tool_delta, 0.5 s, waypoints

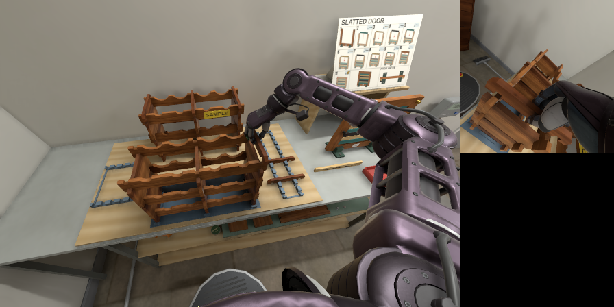R 84 386 395, 0 100 0, -98 0 -18, 6, tips 12 29 104, 21 48 105, 6 48 105, -9 35 47, -18 35 43. Base. Head -15 49. Camera 1522, 0 76 65, 100 0 0

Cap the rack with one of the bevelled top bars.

R500500500500500500494t503525489i496487495m499489494r500500500l501499503 B500500500 E500500
